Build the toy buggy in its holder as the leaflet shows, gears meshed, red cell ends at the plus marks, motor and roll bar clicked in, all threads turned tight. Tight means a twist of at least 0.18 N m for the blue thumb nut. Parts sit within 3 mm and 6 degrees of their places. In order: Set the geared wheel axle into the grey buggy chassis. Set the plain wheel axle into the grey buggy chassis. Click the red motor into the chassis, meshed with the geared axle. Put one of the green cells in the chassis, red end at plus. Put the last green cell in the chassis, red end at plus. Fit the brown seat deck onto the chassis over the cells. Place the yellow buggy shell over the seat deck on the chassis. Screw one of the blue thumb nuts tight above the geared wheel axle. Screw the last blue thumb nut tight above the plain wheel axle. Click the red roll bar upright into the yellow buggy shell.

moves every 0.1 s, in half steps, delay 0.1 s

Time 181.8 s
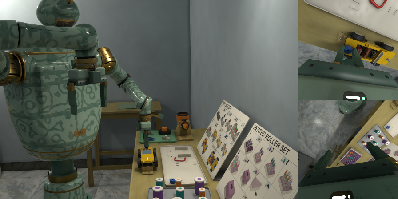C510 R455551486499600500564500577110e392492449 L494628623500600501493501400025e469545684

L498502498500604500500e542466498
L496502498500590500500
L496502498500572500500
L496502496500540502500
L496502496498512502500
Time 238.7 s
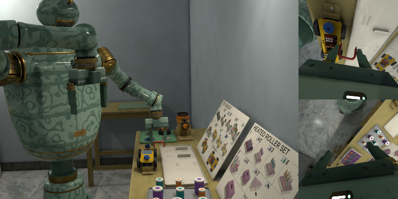C510 R455551486499600500564500577110e392492449 L506623611503594465600495497055e458554682

L434494500426494510500e358508499
L448498502442494508500
L468508500468496504500
L484514500488500502500
L492510500
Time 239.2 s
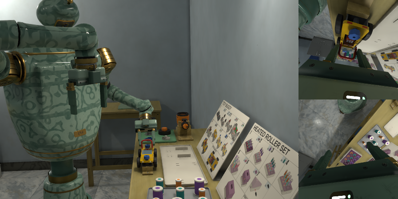C510 R455551486499600500564500577110e392492449 L494624611502571429600500503055e435557680

L498502500500500500500
hold
hold
L498500498
hold
L500500500
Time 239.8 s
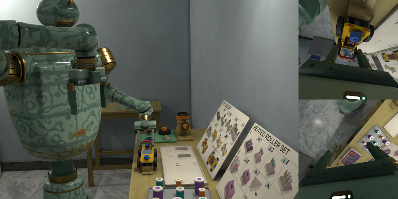C510 R455551486499600500564500577110e392492449 L494625611502571429600500503055e435557680

hold
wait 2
L502500500502496504500
L506502502504488508500
L506506502504490506500
L504508502502496502500
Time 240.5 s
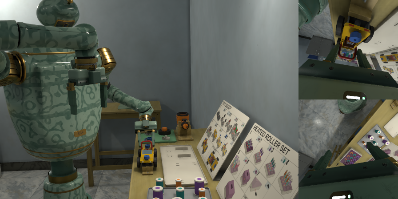C510 R455551486499600500564500577110e392492449 L495625611503572431600504508055e436557680

L500510500
L498510500
L500510500
L500512502
L500512502
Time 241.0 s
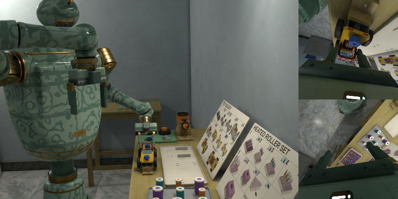C510 R455551486499600500564500577110e392492449 L495628611503572431600504508055e436559679

L500510500
L500510500
L500514500
hold
L500508500
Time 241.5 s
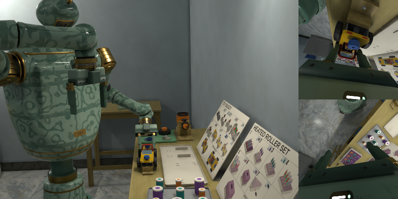C510 R454551486499600500564500577110e392492449 L495629611503571430600504508055e436559679

L500504500
L500502500
L500500500
hold
hold
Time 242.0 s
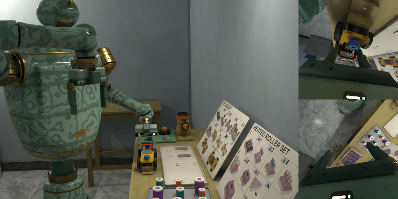C510 R455551486499600500564500577110e392493449 L495629611503572431600504508055e436559679

L502500500500500500514
hold
hold
hold
L498494502
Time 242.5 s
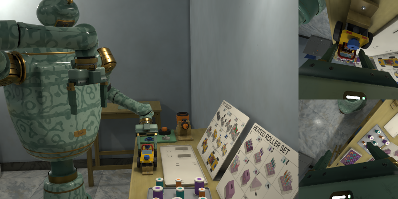C510 R455551486499600500564500577110e392492449 L495629611503572431600504508069e436559679

L498482504
L498466512
L498450532e474478508
L498442552e452488496
L496444566500500500500e448496488
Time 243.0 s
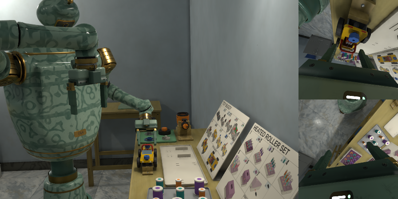C510 R455551486499600500564500577110e392492449 L495621617503572431600504509069e431555680

L496452568e456502486
L498460562e468506486
L500468548500500500500e478508488
L500480532e488510490
L498490518e494504496
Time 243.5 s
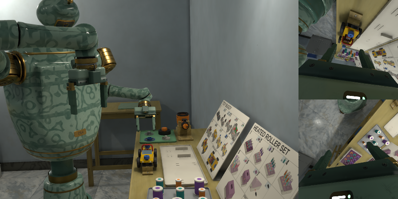C510 R455551486499600500564500577110e392493449 L494609632504573431600504509069e422556677

L500494508
hold
hold
hold
hold
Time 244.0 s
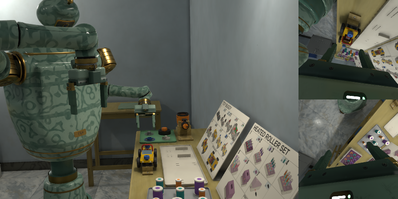C510 R455551486499600500564500577110e392493449 L494608634503572431600504509069e422555677

hold
hold
hold
hold
hold
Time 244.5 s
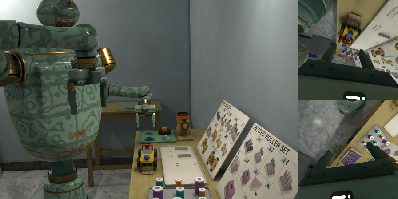C510 R455551486499600500564500577110e392493449 L494608634503572431600504509069e422555677

done
